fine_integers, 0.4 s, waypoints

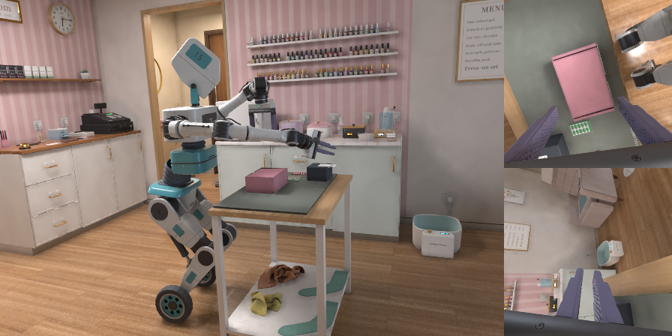R 777 -57 198, 60 72 -34, -22 -25 -94, 18. L 442 -42 270, 3 0 -100, -96 28 -3, 104. Base. Camera 899 -1876 496, -27 94 -20, 96 27 -5
77671,-5653,19839,-18234,6728,-4605,1775,44224,-4168,27009,-18735,24970,-296,10443,0,0,0

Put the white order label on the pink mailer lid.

77716,-5517,19840,-18240,6747,-4625,1776,44180,-4076,27010,-18738,24972,-317,10443,-1517,-126,1631
